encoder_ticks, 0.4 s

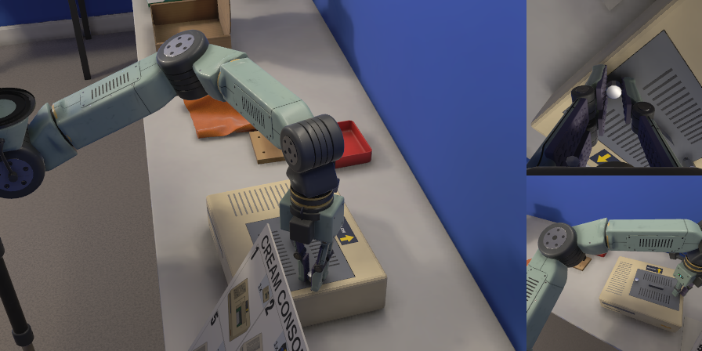R joints -5 112 90 81 69 93 -126, 680 -346 880, 0 -1 -100, -77 64 0, 14. Torso joints 541. Camera 437 -1157 1706, 17 78 -60, 97 -24 -4
1987,3317,3071,2968,2828,3107,611,14,541

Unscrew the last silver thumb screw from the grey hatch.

1990,3335,3088,2965,2812,3100,406,8,542
